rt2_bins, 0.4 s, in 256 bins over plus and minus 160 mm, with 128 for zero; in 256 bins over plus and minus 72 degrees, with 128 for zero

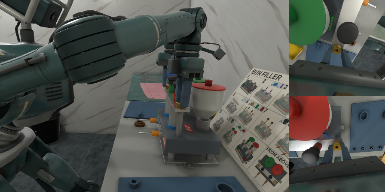R 510 -127 186, -1 -1 -100, 21 -98 1, 26. L 507 108 187, -1 3 -100, -100 -9 1, 29. Base. Camera 394 -633 330, 2 97 -26, 100 -1 5

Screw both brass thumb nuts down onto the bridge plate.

0 128 128 128 128 127 42 207 128 128 127 126 129 43 209 128 128 128
